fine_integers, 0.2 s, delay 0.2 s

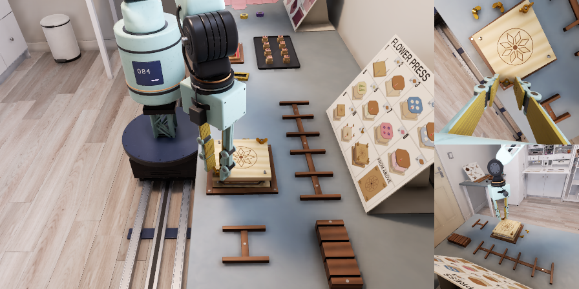R 864 327 75, 0 0 -100, 64 77 0, 38. Base. Camera 1473 364 674, -75 -4 -65, -2 100 -4
86383,32666,7481,10652,29551,-24,3808,0,0,0

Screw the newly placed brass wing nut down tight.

86363,32662,7470,351,31406,-28,3812,-8,-12,3
